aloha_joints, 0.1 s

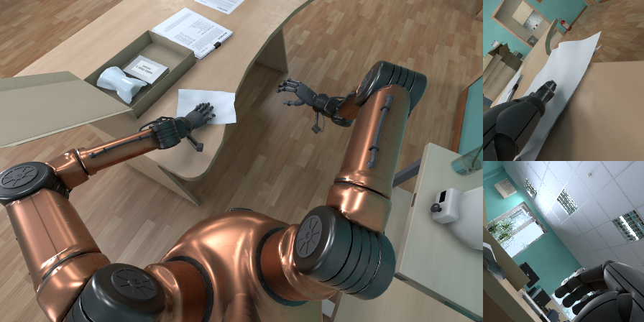R joints 35 64 -13 79 -86 -87 24, 545 -306 785, 57 59 -57, 40 41 82, 42, tips 13 12 104, 18 66 105, 3 66 105, -11 67 102. L joints 41 85 57 108 -146 39 58, 530 0 720, 17 -13 -98, -78 59 -22, 26, tips 47 -87 63, 22 -121 81, 3 -130 83, -15 -122 82. Torso joints 34. Camera 40 -16 1402, 43 -12 -90, -26 -97 0
[0.716, 1.487, 0.989, 1.877, -2.540, 0.678, 1.009, 0.32, 0.047, -0.087, 0.063, 0.022, -0.121, 0.081, 0.003, -0.130, 0.083, -0.015, -0.122, 0.082, 0.609, 1.120, -0.233, 1.384, -1.508, -1.518, 0.413, 0.52, 0.013, 0.012, 0.104, 0.018, 0.066, 0.105, 0.003, 0.066, 0.105, -0.011, 0.067, 0.102, 0.034]

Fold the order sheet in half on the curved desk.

[0.697, 1.583, 1.030, 1.934, -2.667, 0.931, 1.166, 0.28, 0.047, -0.087, 0.063, 0.023, -0.120, 0.083, 0.004, -0.125, 0.090, -0.014, -0.121, 0.082, 0.609, 1.120, -0.233, 1.383, -1.508, -1.518, 0.414, 0.52, 0.013, 0.012, 0.104, 0.018, 0.066, 0.105, 0.003, 0.067, 0.105, -0.011, 0.067, 0.102, 0.033]
